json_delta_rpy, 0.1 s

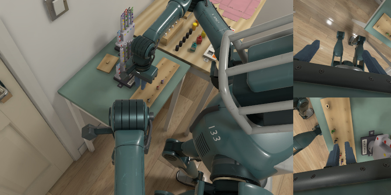R 374 -179 146, 1 0 -100, 96 -28 1, 15. L 316 156 310, 0 0 -100, 0 -100 0, 110. Base. Camera 259 336 877, 9 -53 -84, -97 -25 5

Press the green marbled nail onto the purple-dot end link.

{"right": {"position": {"x": -8.2, "y": 8.5, "z": -17.7}}}
